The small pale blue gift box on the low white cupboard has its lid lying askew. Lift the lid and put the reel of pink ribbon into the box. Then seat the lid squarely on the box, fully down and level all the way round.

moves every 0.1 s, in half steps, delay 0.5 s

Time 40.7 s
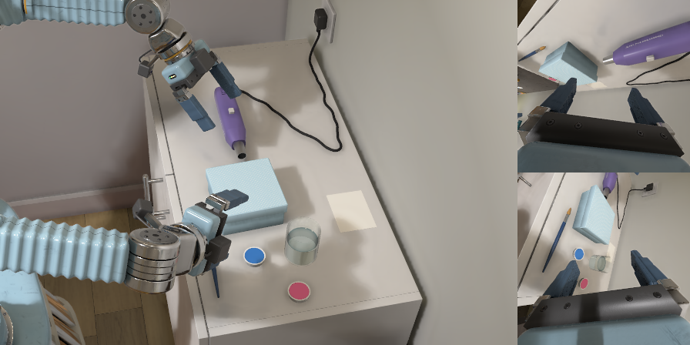C547 R502746447544553572528415545094e396708405 L496751519559575471544500590094e382716541

hold
hold
hold
hold
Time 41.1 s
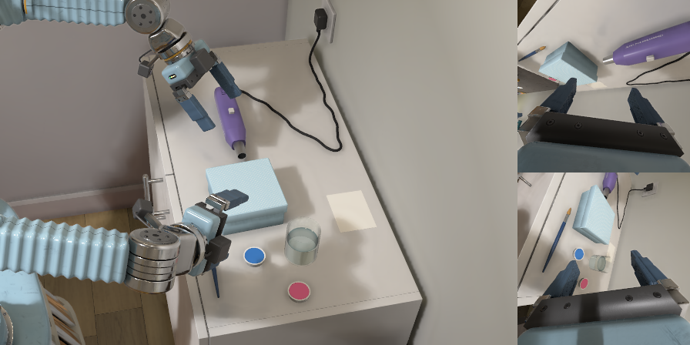C547 R502746447544553572528415545094e396708405 L496751519559575471544500590094e382716541

done
